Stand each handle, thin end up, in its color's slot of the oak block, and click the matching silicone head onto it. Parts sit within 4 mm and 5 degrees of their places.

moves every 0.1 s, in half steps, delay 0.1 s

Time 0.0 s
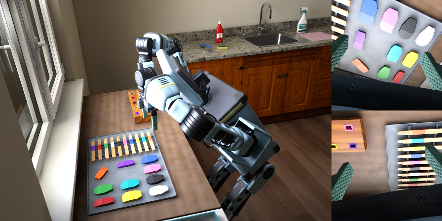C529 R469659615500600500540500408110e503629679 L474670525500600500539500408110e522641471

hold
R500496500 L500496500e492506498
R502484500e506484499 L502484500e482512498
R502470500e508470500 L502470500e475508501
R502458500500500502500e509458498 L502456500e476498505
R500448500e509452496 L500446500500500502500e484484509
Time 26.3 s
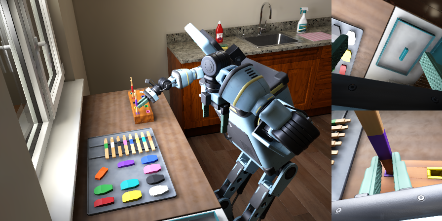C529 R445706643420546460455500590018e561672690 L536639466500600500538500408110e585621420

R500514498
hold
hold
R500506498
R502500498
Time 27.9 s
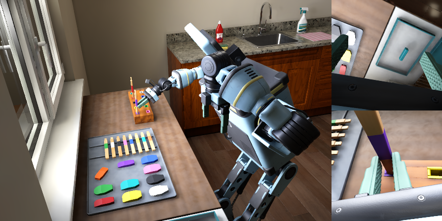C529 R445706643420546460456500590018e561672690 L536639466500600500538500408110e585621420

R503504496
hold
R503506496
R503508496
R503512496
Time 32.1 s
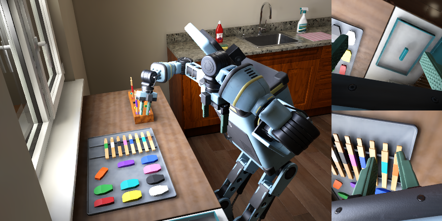C529 R458704608483593468586530542030e519660682 L536639466500600500538500408110e585621420

R488532389477524452500e409490438
R484536409481516465500e428494444
R493542443491506484500
R501536474
R502518492
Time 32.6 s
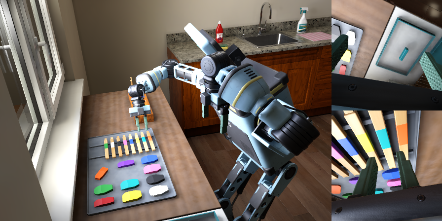C529 R458714582510588454597501523030e499659669 L536639465501600500538500408110e585621420

hold
hold
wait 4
R498498502
hold
R500500500
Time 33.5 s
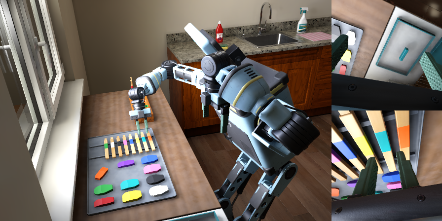C529 R458716581510588454597502524030e498660668 L536639466500600500538500408110e585621420

hold
R500504498500500500494
R503518486
R506532473498502500500
R506536473
R504534480
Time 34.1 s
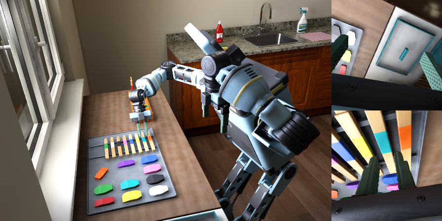C529 R458720578510588453597502523024e496660666 L536639466500600500538500408110e585621420

R503528486
R502522490
R502514492
R501508494
R501504496
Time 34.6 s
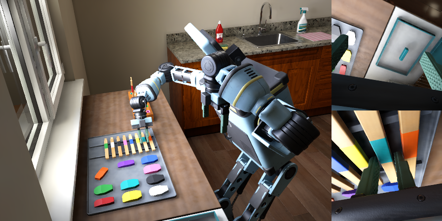C529 R459727574510588453597502523024e494662664 L536639466500600500538500408110e585621420

hold
hold
R500500500500500500476
hold
hold
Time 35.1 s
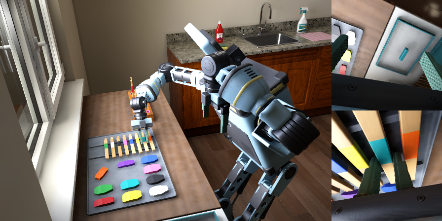C529 R459728573510588453597502523018e494663663 L536639466500600500538500408110e585621420

hold
R500494500
R500472500
R495444505500498502500
R476424526496492507500
R455414548492486517500
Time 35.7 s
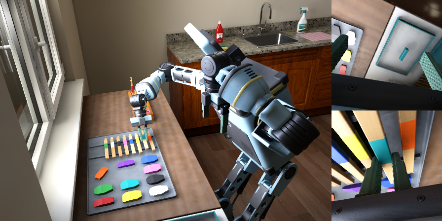C529 R459721574509588453597502523017e495661664 L536639466500600500538500408110e585621420

R442416563491484523500
R436420570490484527500
R437426575490484529500
R436428579491484533500
R436432583494486538500
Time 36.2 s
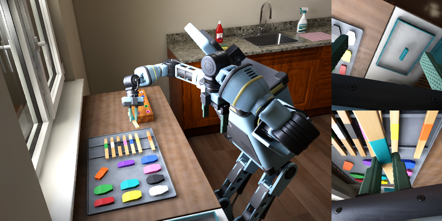C529 R444699591498584446590525536017e502658672 L536639466500600500538500408110e585621420

R435436585496488540500
R438440589496488540500
R439444594498488540500
R441446596501490543500
R442450600503490544500
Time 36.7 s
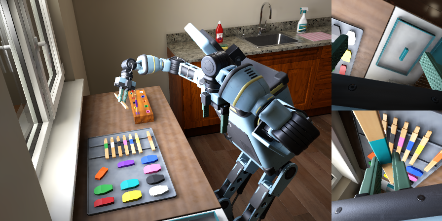C529 R427682615475577441570557544017e509658677 L536639466500600500538500408110e585621420

R446456603507490546500
R451462606509490547500
R456466613513490546500
R460470614515492546500
R465476617519492547500
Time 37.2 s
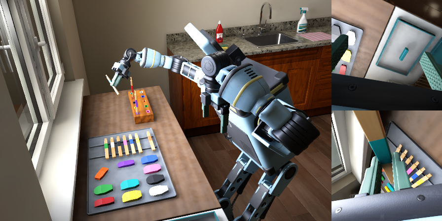C529 R412670644450564442536576554017e513658679 L536639466500600500538500408110e585621420

R473484621523492546500
R482492623528492543500
R492500625532492541500
R505512624538492541500
R518522620543492538500
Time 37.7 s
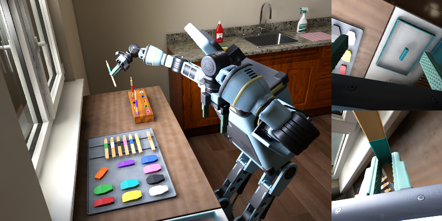C529 R406666677430551450500570572017e515658680 L536639466500600500538500408110e585621420

R533534613546494532500
R547544606549496529500e556518526 Le498500500
R561552590548496524500
R576566587555496522500
R583572573550498515500
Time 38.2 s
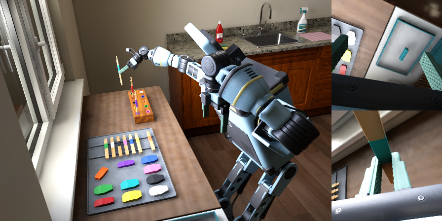C529 R415675706418546467480531593017e527661686 L536639466500600500538500408110e585621420

R570564545541498509500
R534558523523500505500
R497546504508500502500
R486528497
hold
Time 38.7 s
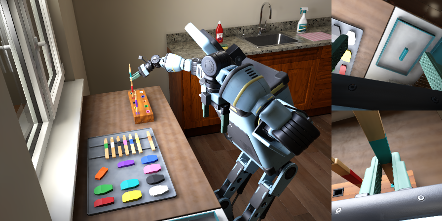C529 R428692717414547481479500598017e543667690 L536639466500600500538500408110e585621420

hold
hold
hold
hold
hold
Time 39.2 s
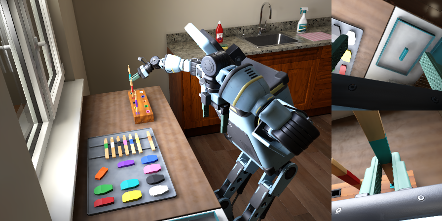C529 R427693717414547481479500598017e542667690 L536639466500600500538500408110e585621420

R498502498
hold
hold
hold
R502504502500500502500
R503512505
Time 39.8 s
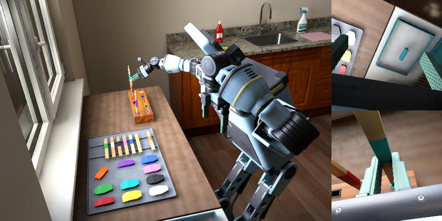C529 R427694717414547481479500598017e542667690 L536639466500600500538500408110e585621420

R504516503500502502500e502516500
R500518500e504512499
R498520500e498506500
R500522500e494508501
R500514500
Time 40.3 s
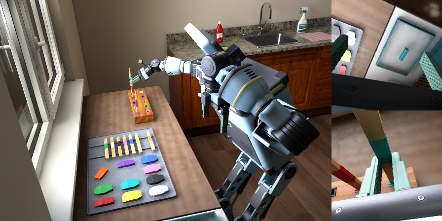C529 R427698717413546482480500598017e542669690 L536639466501600500538500408110e585621420

R500506500
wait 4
R502498500
hold
hold
R502516500
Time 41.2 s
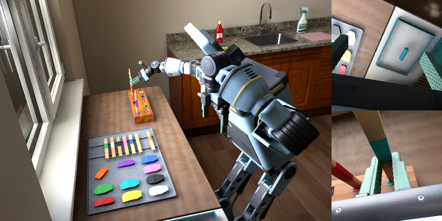C529 R427700717413546482479500598017e542670689 L536639466500600500538500408110e585621420

R502530500
R502532500
R500528500
R502522500
R502514500
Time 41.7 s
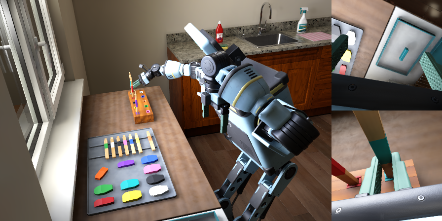C529 R427706717413546482479500598017e542672689 L536639466500600500538500408110e585621420

R502508500
hold
hold
R502502500500498498513
hold
hold
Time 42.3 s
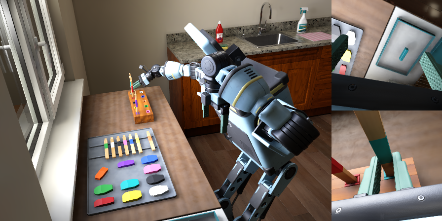C529 R427708717413546482479499598027e541673689 L536639466500600500538500408110e585621420

hold
R512494501
R534480505
R553466489491496496500
R559454451478486487500
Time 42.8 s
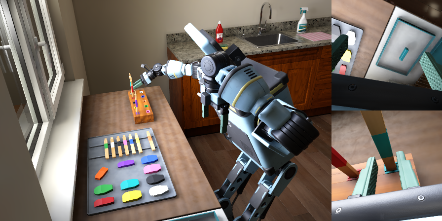C529 R432705718414547481479501598030e545672690 L536639466500600500538500408110e585621420

R552448417467476481500
R541448394458470475500e512484502
R532448386453470470500
R526444385452470467500
R522442386452472467500
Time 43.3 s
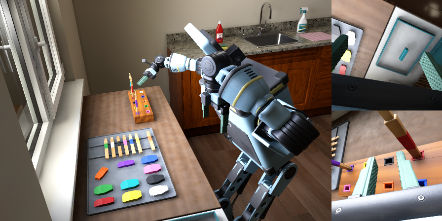C529 R445691693433551446462539584030e552667691 L536639466500600500538500408110e585621420

R516440385452474465500
R509440388452478463500e464492497
R501438386453480460500e454496494
R495440389458484458500e457494493
R487444389462490457500e453492492
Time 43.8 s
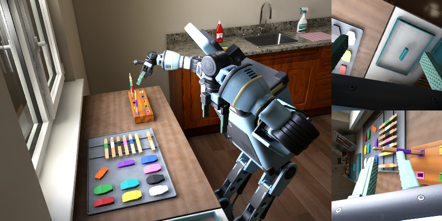C529 R448675663463538415469581550030e544663690 L536639466500600500538500408110e585621420

R476450389465494452500
R468458391472500449500
R459470391480506447500
R455484394490512443500
R452502398500518443500
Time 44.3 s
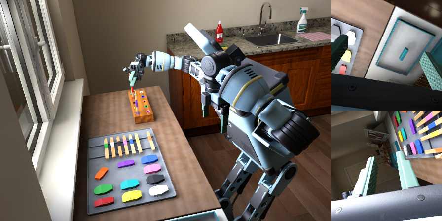C529 R440664633479528406512596526030e530660687 L536639466500600500538500408110e585621420

R453520402508522442500
R457534411516522444500
R460546418521522447500
R465558423525524450500
R471570424529524449500e435492458
